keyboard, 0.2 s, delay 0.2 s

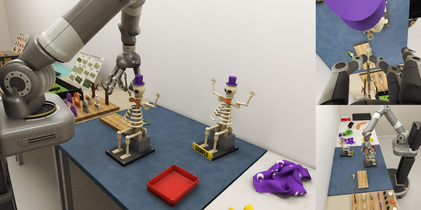R -128 342 1091, -2 100 5, -90 0 -44, 4, tips 0 -15 175, 30 99 175, 0 12 177, -30 99 175. Base. Camera 636, 2 37 93, 100 -5 0

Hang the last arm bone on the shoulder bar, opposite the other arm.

> d2 s13 q6 x4
